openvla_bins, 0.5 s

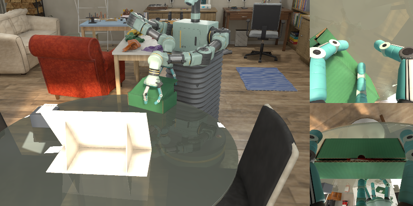R 50 -137 1866, -15 97 17, 47 22 -86, 142, tips 0 -82 146, 71 41 147, -71 41 146. L -30 -11 1670, -16 96 21, -52 10 -85, 54, tips 0 35 146, 30 -18 147, -30 -17 146. Base. Camera 762, -2 -91 -41

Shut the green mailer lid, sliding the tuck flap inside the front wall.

121 121 115 159 134 109 255 128 128 128 128 128 128 128 128 129 127 128 128 128 128 128 97 128 128 128 128 129 128 128 128 128 128 128 128
